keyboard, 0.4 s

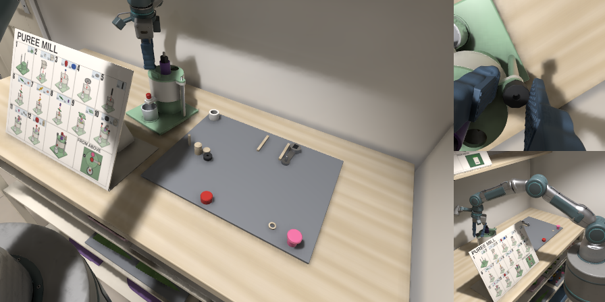R -229 387 844, -3 99 16, -20 -16 97, 32. Base. Camera 546, 4 68 73, 100 -6 0

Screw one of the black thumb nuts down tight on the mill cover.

> a1 r1 w1 i1 q10 z6
